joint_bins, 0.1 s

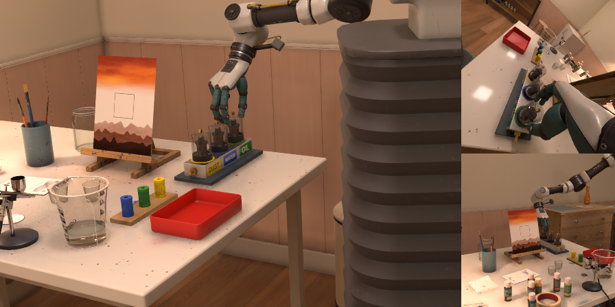R joints 16 48 57 82 -76 -84, 392 -525 841, 0 0 -100, 61 79 0, 46, tips 14 16 124, 24 77 125, 6 77 125, -10 43 56, -22 42 51. Torso joints 446. Base. Camera 205 1306 1338, 10 -95 -31, -99 -9 -6

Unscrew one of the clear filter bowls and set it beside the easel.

108 133 149 124 156 168 128 128 128 128 128 128 128 128 128 128 128 128 129 128 128 128 128 128 128 128
